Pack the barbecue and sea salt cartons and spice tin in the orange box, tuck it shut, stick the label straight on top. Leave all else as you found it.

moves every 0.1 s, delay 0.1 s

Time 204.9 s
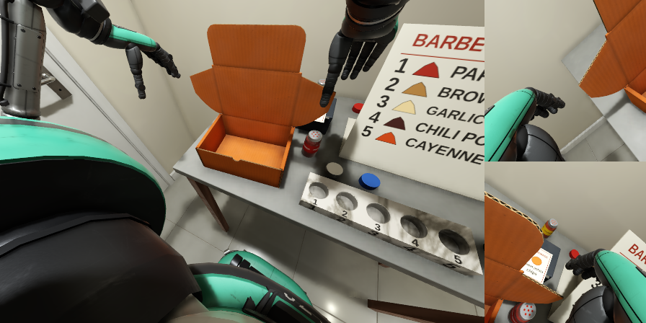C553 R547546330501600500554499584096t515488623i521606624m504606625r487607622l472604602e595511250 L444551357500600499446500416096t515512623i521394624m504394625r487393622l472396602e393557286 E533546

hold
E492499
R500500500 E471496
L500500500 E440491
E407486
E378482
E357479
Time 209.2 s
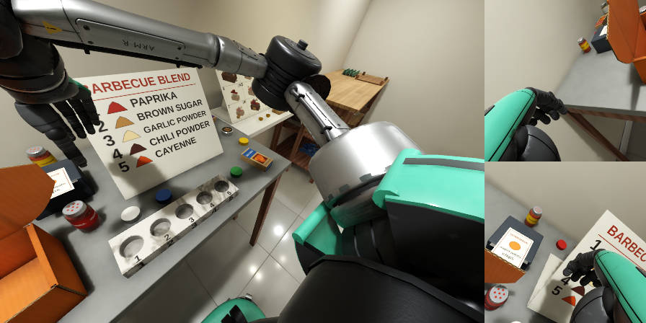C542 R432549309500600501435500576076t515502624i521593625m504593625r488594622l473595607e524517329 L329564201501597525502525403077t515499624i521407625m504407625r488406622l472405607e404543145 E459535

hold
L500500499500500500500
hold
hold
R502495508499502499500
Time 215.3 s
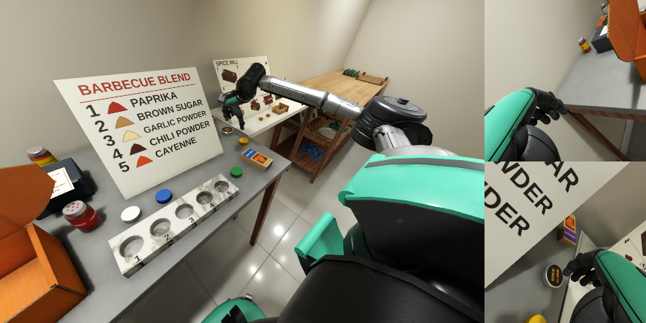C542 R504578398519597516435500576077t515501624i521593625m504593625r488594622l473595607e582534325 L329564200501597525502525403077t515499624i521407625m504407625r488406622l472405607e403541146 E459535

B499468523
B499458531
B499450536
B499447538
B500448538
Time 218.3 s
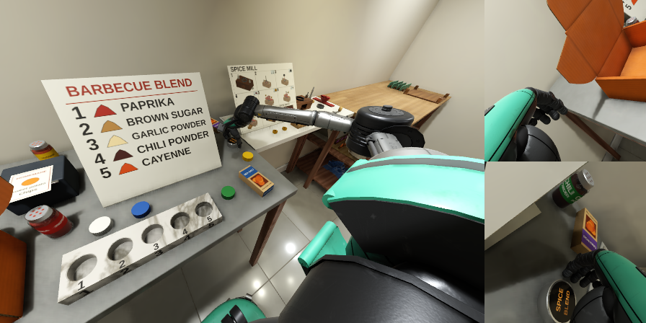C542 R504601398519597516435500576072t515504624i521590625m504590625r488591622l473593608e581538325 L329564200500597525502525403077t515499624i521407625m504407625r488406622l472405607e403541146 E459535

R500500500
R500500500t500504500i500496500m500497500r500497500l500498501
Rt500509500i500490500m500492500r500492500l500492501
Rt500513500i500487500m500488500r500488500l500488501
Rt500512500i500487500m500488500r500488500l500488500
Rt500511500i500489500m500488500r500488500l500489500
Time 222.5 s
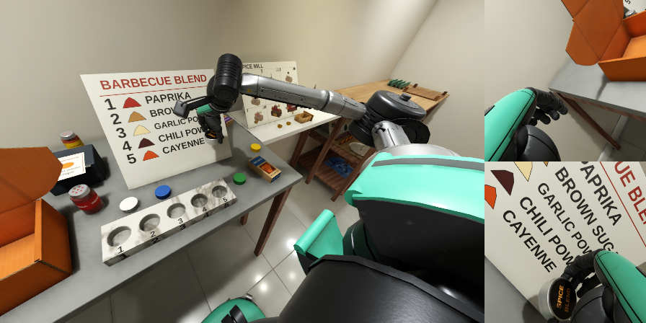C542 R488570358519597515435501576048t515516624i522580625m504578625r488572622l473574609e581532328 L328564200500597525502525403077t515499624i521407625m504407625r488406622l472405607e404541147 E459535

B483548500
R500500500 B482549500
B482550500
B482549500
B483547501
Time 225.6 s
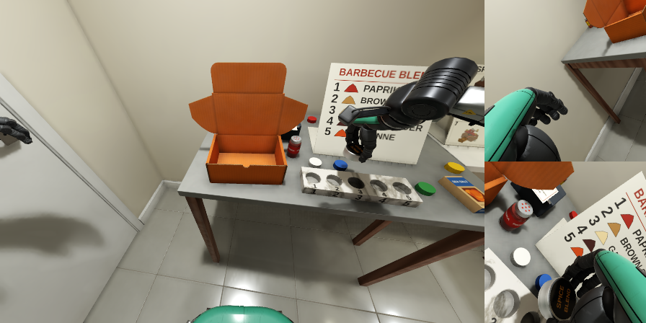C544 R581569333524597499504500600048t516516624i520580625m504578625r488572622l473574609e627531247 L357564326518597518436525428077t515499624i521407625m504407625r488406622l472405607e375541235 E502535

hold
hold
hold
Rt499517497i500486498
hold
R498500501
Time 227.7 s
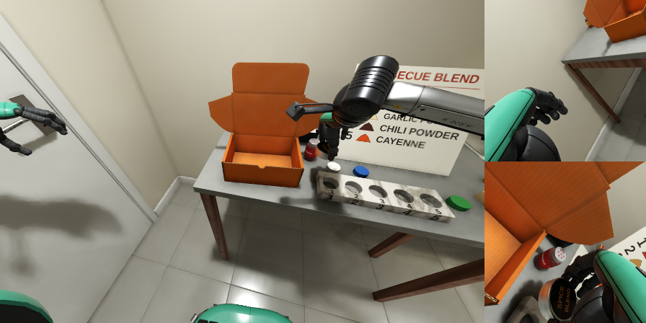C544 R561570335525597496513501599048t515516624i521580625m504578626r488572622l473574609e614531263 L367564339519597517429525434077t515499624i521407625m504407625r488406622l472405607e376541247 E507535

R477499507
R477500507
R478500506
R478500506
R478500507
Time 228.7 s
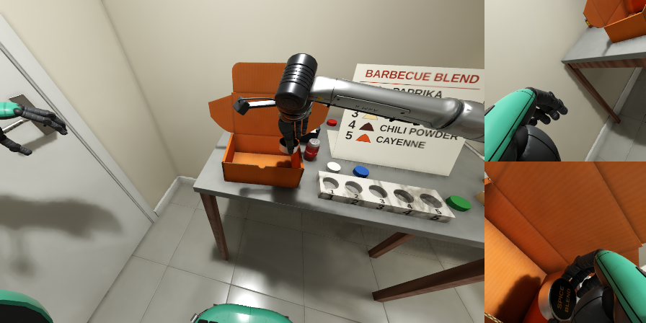C544 R535570343525597496513500599048t515516624i521580625m504578626r488572622l473574609e596530279 L367564339519597516429525434077t515499624i521407625m504407625r488406622l472405607e376541247 E507535

R477500507
R476500507
R476500507
R477500507
R477500507
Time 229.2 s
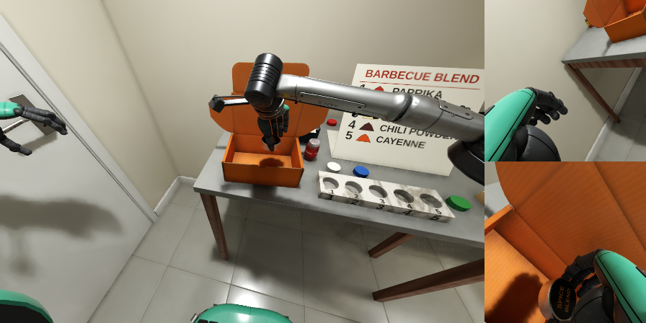C544 R524571346525597496513500599048t515516624i521580625m504578626r488572622l473574609e584529285 L367564339519597517429525434077t515499624i521407625m504407625r488406622l472405607e376541247 E507535

R477499507
R476500507
R476500507
R476500507
R478500506500500501500
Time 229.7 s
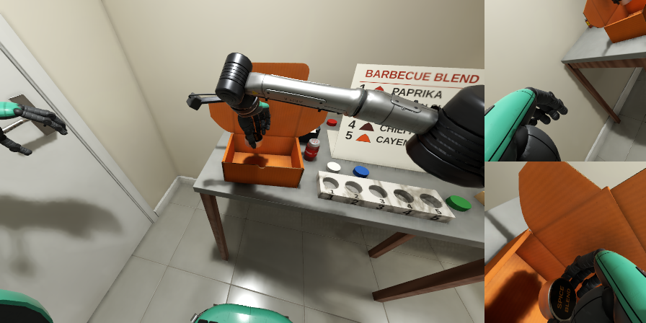C544 R510571351525597497514500599048t515516624i521580625m504578626r488572622l473574609e572528289 L367564339519597517429525434077t515499624i521407625m504407625r488406622l472405607e376541247 E507535

R481500505
R489500503
hold
Rt502517497m500495498
hold
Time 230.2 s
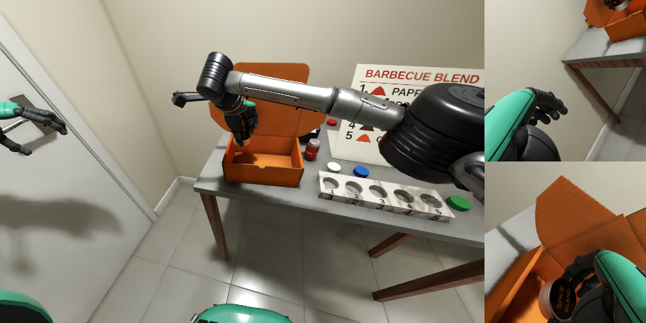C544 R503571353525597496514500599048t515516624i521580625m504578626r488572622l473574609e564528290 L367564339519597516429525434077t515499624i521407625m504407625r488406622l472405607e376541247 E507535

R500501500
R500508500
R500518500
R500529500
R500536500
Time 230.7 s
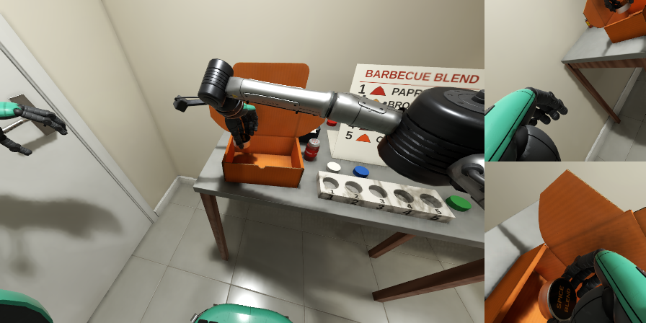C544 R503575353525597497514500599048t515516624i521580625m504577625r488572622l473574609e564530290 L367564339519597517429525434077t515499624i521407625m504407625r488406622l472405607e376541247 E507535

R500540501
R500539501
R500532500
R500525499
R500518500
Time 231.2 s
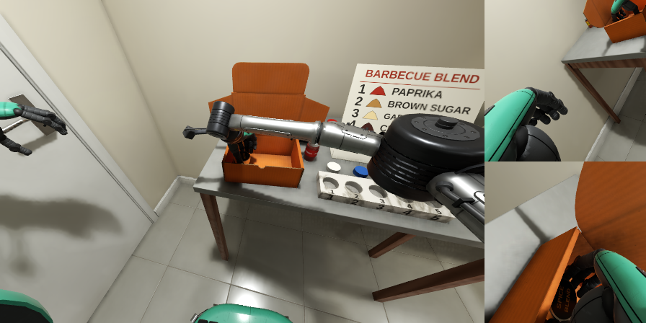C544 R503592354525597496513500599048t515516624i521580625m504577625r488572622l473574609e563538290 L367564339519597517429525434077t515499624i521407625m504407625r488406622l472405607e376541247 E507535

R500512500
R500506500
hold
hold
hold
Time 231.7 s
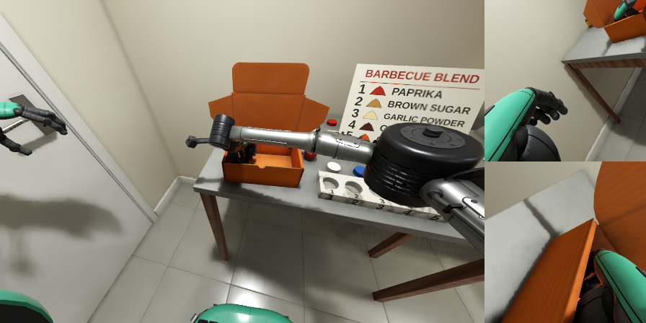C544 R503600354525597497513500599048t515516624i521580625m504577625r488572622l473574609e563541290 L367564339519597517429525434077t515499624i521407625m504407625r488406622l472405607e376541247 E507535

E489500
E465500
E431500
E402500
E387500
E392500
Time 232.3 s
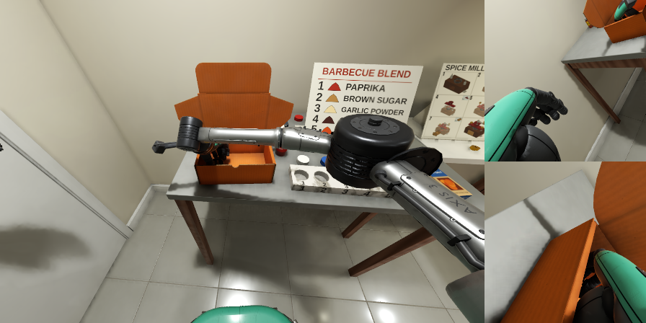C544 R475599351525597502491500600048t515516624i521580625m504577625r488572622l473574609e548541301 L346563307515597520445525420077t515499624i521407625m504407625r488406622l472405607e375541219 E495535

E417500
E451500
hold
Rt500517497
hold
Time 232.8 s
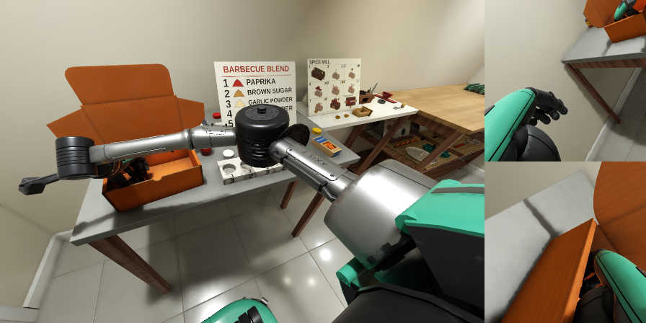C543 R428600330522597512453500588048t515516624i521580625m504577625r488572622l473574609e515541313 L327564239506597525481525405077t515499624i521407625m504407625r488406622l472405607e388541169 E471535

hold
hold
hold
Rt501510499i500492499m500497500
R500499500t500502500i500499500m500499500
R500498500t500499500i500501500m500501500r500501500l500501500
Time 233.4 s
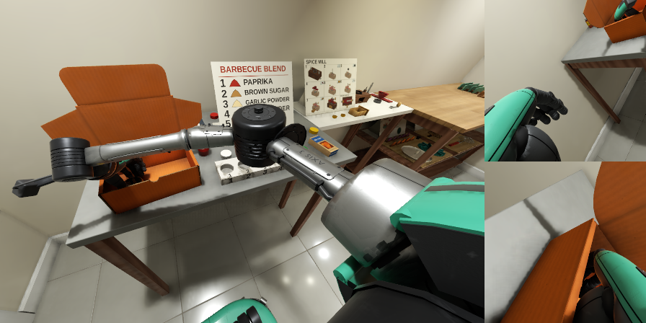C543 R428600329522597512452500588048t514515624i521580625m504578625r488572622l473574609e514541313 L327564237506597525482525405077t515499624i521407625m504407625r488406622l472405607e389541168 E471535

R500495499t500499500i500502500m500502500r500502500l500502500
R501486498t500499500i500502500m500502500r500503500l500503500
R502475498t500498500i500502500m500503500r500503500l500503500
R502461497t500492500i500507500m500507500r500510500l500511500e504486503
R503451496t500488500i500512500m500512500r500515500l500516499
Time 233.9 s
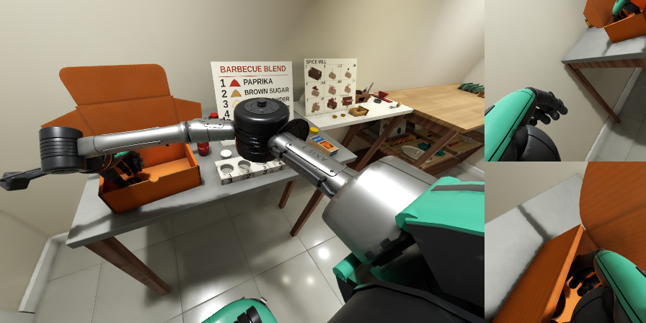C543 R428592329522597512452500588055t514513624i521583625m504581625r488576622l473578609e514538314 L327564237506597525482525405077t515499624i521407625m504407625r488406622l472405607e389541168 E471535

R506452496500502500500i500509500r500515500l500514498
R508459499500504500500t501494500i500504500r500510500
R512470502499507500500
R517478505499509501500l500501500
R529481510499513502500
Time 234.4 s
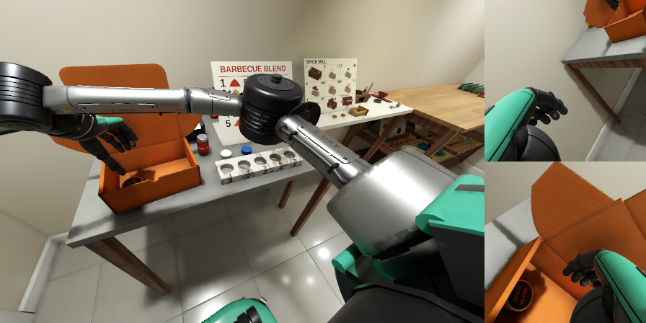C543 R431572328522597510457500590077t515501624i521593625m504592625r487593622l472594607e517529315 L327564237506597525482525405077t515499624i521407625m504407625r488406622l472405607e389541168 E471535

R542482516500516502500e530483512
R553486521500518502500e541475513
R560490524499518502500e548471511
R563496525499518502500e553482510
R564499526499517502500e555485506
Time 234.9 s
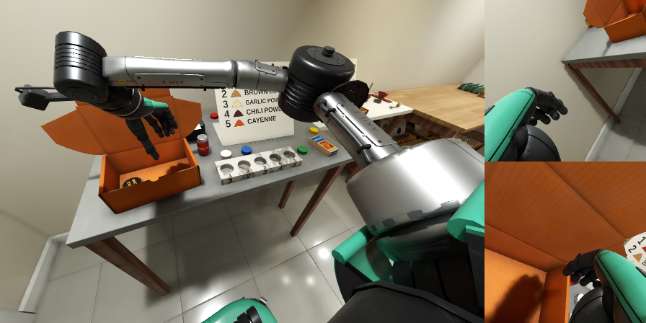C543 R453565336519598504484499599077t515501624i521593625m504592625r488593622l472593608e534520321 L327564237506597525482525405077t515499624i521407625m504407625r488406622l472405607e389541168 E471535

R563502526499516501500e554491503
R563502526500515501500e553498500
R563505526500515501500e553506498
R563505527500515502500e552507494
R563506526500515502500
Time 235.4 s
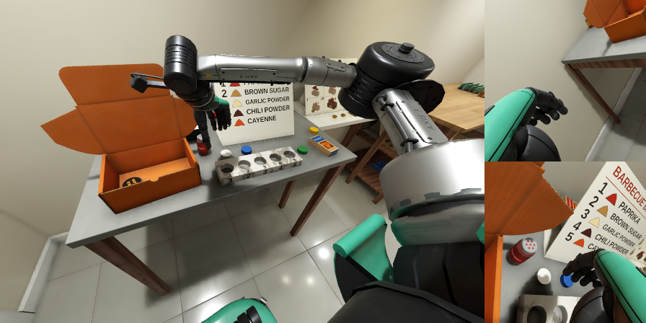C543 R490566350514599498515500599077t515501624i521593625m504592625r488593622l472593608e563517322 L327564237506597525482525405077t515499624i521407625m504407625r488406622l472405607e389541168 E471535

R563505525501515501500
R563505525501514501500
R562506526501514502500
R562506526501514502500
R562506525501515501500
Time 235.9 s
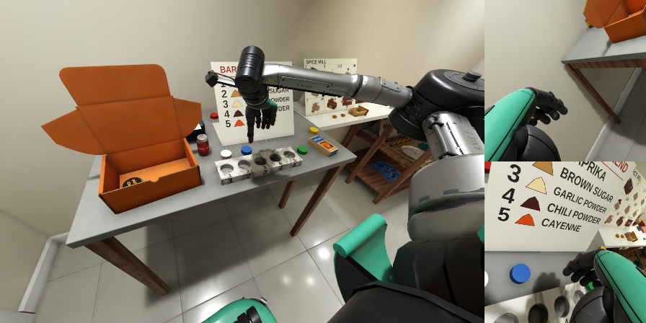C543 R519569362509600496538500593077t515501624i521593625m504592625r488593622l472593608e588523314 L327564237506597525482525405077t515499624i521407625m504407625r488406622l472405607e389541168 E471535

R562506525501515501500
R562506525501514501500
R562506525501514501500
R562507524501514501500
R561507525502514501500
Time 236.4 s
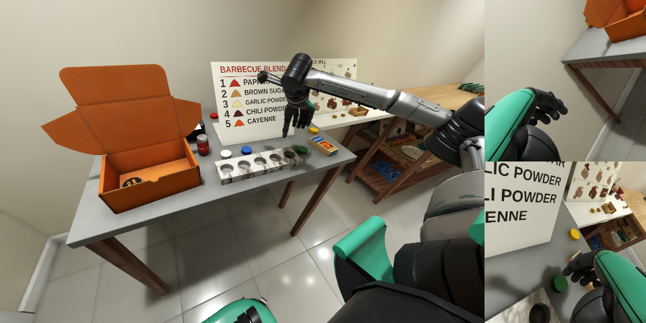C543 R552572375505600495561501580077t515501624i521593625m504592625r488593622l472593608e603529304 L327564237506597525482525405077t515499624i521407625m504407625r488406622l472405607e389541168 E471535

R561506525502514502500
R562506525502514501500
R561506524503514501500
R556506522503513501500
R549505520502511501500
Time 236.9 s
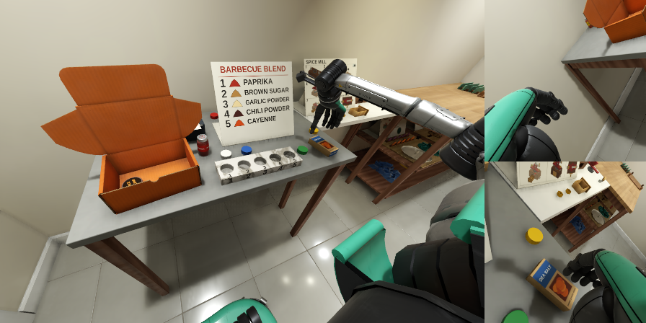C543 R585576388501600497579501562077t515501624i521593625m504592625r488593622l472593608e608532299 L327564237506597525482525405077t515499624i521407625m504407625r488406622l472405607e389541168 E471535

R535503515501508500500
R522502510502505500500
R510500506
R503500502501501500500
hold
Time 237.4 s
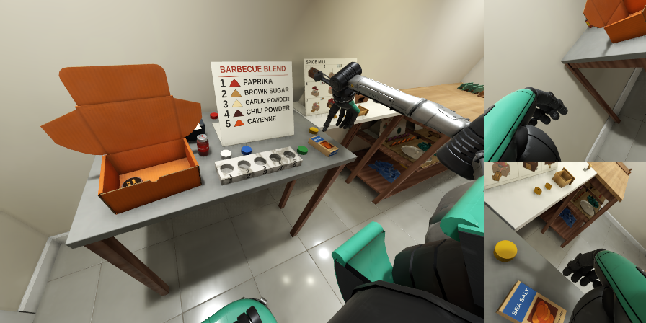C543 R602578394500600500586500551077t515501624i521593625m504592625r488593622l472593608e607532299 L327564237506597525482525405077t515499624i521407625m504407625r488406622l472405607e389541168 E471535

hold
hold
hold
R500509500t500501500m500499500r500497500l500499500
R501519499t500506500i500497500m500498500
R501528498500499499500t500502500i500498500r500499500
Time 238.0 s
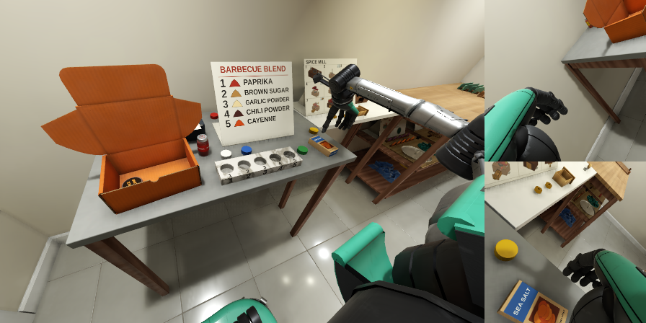C543 R602580394500600500586500551076t515501624i521593625m504592625r488592622l473591609e607532300 L327564237506597525482525405077t515499624i521407625m504407625r488406622l472405607e389541168 E471535

R501532499t500504500i500498500r500500499
R501533499t500499500i500499500
R500531499
R500525500
R500518500r500500501e498499504
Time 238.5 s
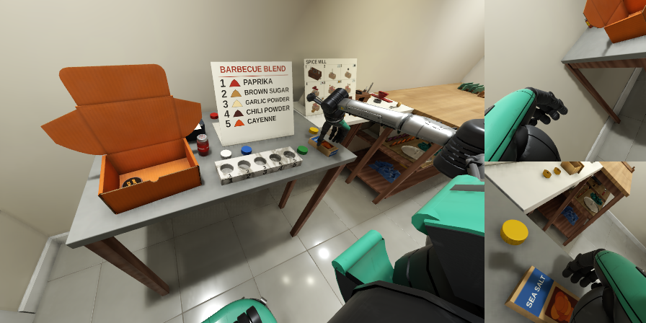C543 R602595394501600500586499552072t515504624i521590625m504590625r488591621l473589609e607535300 L327564237506597525482525405077t515499624i521407625m504407625r488406622l472405607e389541168 E471535

R500510500
hold
hold
hold
Rt500502500i500498500m500497500r500498500l499499500
Rt500508500i500492500m500492500r500493500l499494500
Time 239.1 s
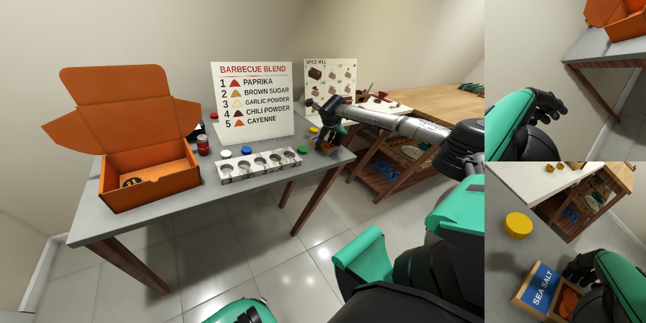C543 R603600394501600500586499552072t515503624i521590625m504590625r488591622l473589609e607534300 L327564237506597525482525405077t515499624i521407625m504407625r488406622l472405607e389541168 E471535

Rt500512500i500488500m500488500r500489500l499491500
Rt500511500i500488500m500488500r500489500
Rt500510500i500488500m500488500r500488500l500492499
Rt500502500i500499500m500501500r500495500l500498499
Rt500510499i500499499m501501499r500499499
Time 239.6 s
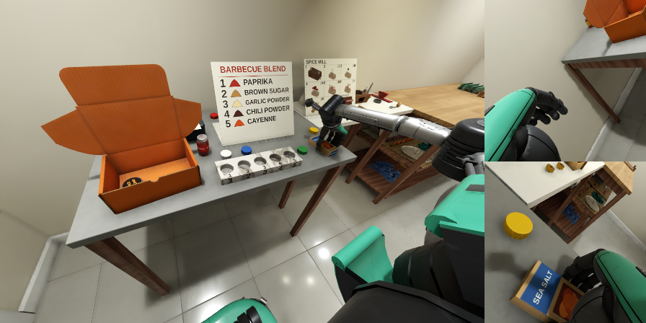C543 R603600394501600500586499552051t516511625i521577626m503577626r487577622l472576609e607534300 L327564237506597525482525405077t515499624i521407625m504407625r488406622l472405607e389541168 E471535

Rt500518498i500496499m501500499r500498499l500502500
R500498500t500518497i500493499m500497499r500498499
R500488500t500518497i500489499m500493499r500498500l500499500
R500477500l500497500
R498467499500499500500t499517497
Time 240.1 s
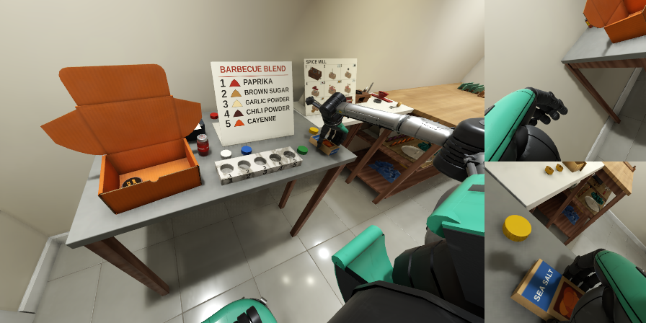C543 R603597394501600500586499552049t516515624i521579625m504579625r487578622l472577609e607534300 L327564237506597525482525405077t515499624i521407625m504407625r488406622l472405607e389541168 E471535

R496462498500497500500
R493467497500495500500r501497499
R489476496500493500500
R480479493500490500500
R471479489500487500500
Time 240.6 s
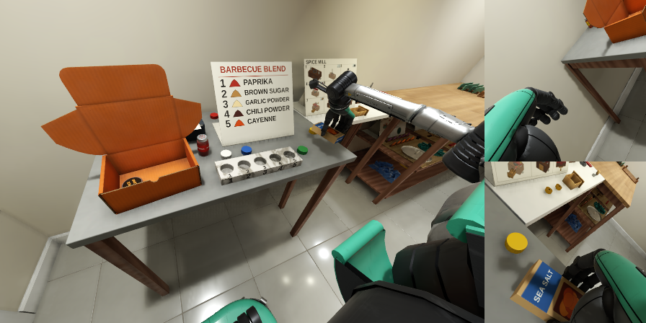C543 R598581392501600500581499559049t516514624i521578625m504578625r488578621l472575609e609533297 L327564237506597525482525405077t515499624i521407625m504407625r488406622l472405607e389541168 E471535

R458479485500483500500
R447481481499481500500
R441486479499481500500
R439491478499482500500
R439495478500483501500
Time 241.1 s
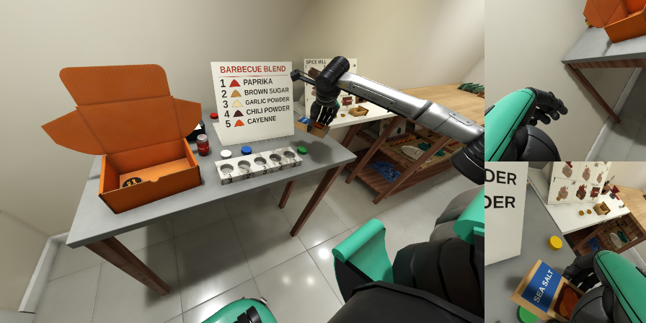C543 R573572384501600500559499581049t516514624i521578625m504578625r488578621l472575609e611532295 L327564237506597525482525405077t515499624i521407625m504407625r488406622l472405607e389541168 E471535

R439496478500483501500
R438498478499483501500e488493514
R438498478499484500500e485491517
R438498478500484500500e482491519
R439500477499484500500e479490520
